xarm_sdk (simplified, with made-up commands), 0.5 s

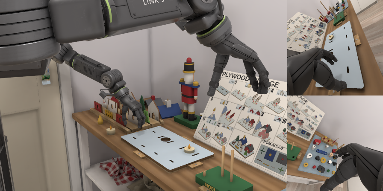R 500 -400 1117, 0 0 -100, 100 0 0, 81, tips 13 -10 103, 18 89 104, 3 90 105, -11 90 102, -24 88 86. L 390 219 831, 0 1 -100, -75 66 0, 55, tips 13 -5 104, 20 -73 105, 5 -73 105, -8 -34 56, -18 -33 50. Base. Camera 203 -954 1280, 19 94 -27, 98 -21 -4
right.set_servo_cartesian([500.1, -400.4, 1117.2, -179.9, -0.1, 90.0])
right.set_gripper_position(850)
right.move_thumb(12.6, -10.4, 103.3)
right.move_index(17.7, 89.0, 104.3)
right.move_middle(3.3, 89.6, 105.3)
right.move_ring(-10.5, 89.9, 102.2)
right.move_little(-23.7, 87.8, 85.8)
left.set_servo_cartesian([389.7, 219.1, 831.4, 179.9, 0.5, -131.6])
left.set_gripper_position(584)
left.move_thumb(13.0, -5.3, 104.4)
left.move_index(20.0, -73.4, 105.3)
left.move_middle(5.1, -73.3, 105.1)
left.move_ring(-8.3, -33.8, 55.6)
left.move_little(-18.2, -33.1, 50.2)
base.move(0.0, 0.0, 0.0)

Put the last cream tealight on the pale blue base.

right.set_servo_cartesian([500.2, -400.5, 1117.2, -179.8, 0.0, 90.0])
left.set_servo_cartesian([324.3, 294.6, 828.6, 179.8, 0.0, -155.5])
left.set_gripper_position(589)
left.move_thumb(13.0, -5.0, 104.4)
left.move_index(19.9, -73.2, 105.3)
left.move_middle(5.0, -74.2, 105.1)
left.move_ring(-8.3, -33.9, 55.1)
left.move_little(-17.6, -32.9, 49.7)
